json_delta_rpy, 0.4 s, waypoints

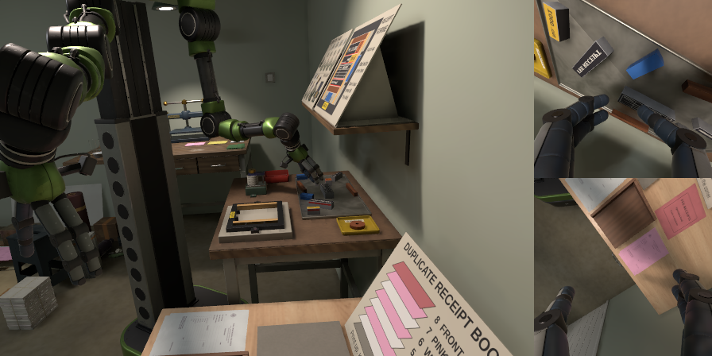R 529 -682 253, 0 0 -100, 100 0 0, 126, tips 0 -75 146, 12 74 147, -12 74 147. L 519 258 85, 51 16 -85, -69 67 -28, 37, tips 0 28 145, 12 -27 147, -12 -27 147. Base. Camera 1013 -891 473, -50 82 -29, 86 50 -7

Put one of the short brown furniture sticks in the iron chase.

{"right": {"position": {"x": 0.0, "y": 0.0, "z": -0.1}}, "left": {"position": {"x": 37.5, "y": 54.9, "z": -1.0}, "rotation": {"roll": 18.6, "pitch": 16.8, "yaw": -33.3}, "index": {"index_x": 0.0, "index_y": -0.5, "index_z": -0.1}, "middle": {"middle_x": 0.0, "middle_y": -0.5, "middle_z": -0.1}}, "base": {"forward": 0.0, "left": 0.1, "turn_left": 0.0}}
